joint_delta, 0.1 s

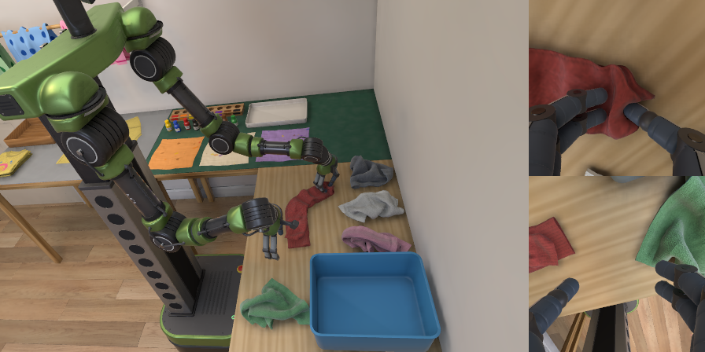R joints 11 5 115 44 -112 109, 474 -225 161, 0 0 -100, -18 -98 0, 78, tips 0 -48 146, 12 47 147, -12 47 147. L joints -10 22 67 -28 -66 -126, 637 163 17, -6 -4 -100, 79 61 -7, 16, tips 0 16 142, 12 -18 145, -12 -17 145. Torso joints 679. Base. Camera 651 -893 1062, -18 73 -66, 98 9 -17

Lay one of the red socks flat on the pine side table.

R500500500500500500501t500500499i500500500m500500500 L498497503500499501489t500494499i500506499m500506499 B500500500
